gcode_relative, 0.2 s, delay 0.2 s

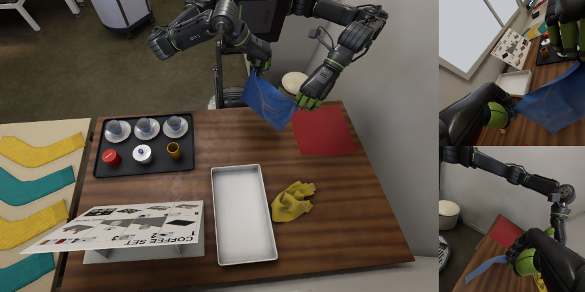R 436 -56 288, 1 8 -100, 9 99 9, 0, tips 16 43 123, 21 55 126, 4 52 124, -12 49 122, -28 51 109. L 585 69 265, 4 -6 -100, -66 75 -7, 0, tips 15 -44 123, 22 -54 126, 4 -50 124, -13 -47 122, -28 -49 110. Base. Camera 987 -245 802, -44 5 -90, 9 100 1

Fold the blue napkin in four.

T1 G91 G1 X0.1 Y0.5 Z-2.0 A-0.4 B0.3 C0.5 S0.1
T2 G91 G1 X0.7 Y0.2 Z5.6 A0.7 B-1.3 C-0.4 S0.0
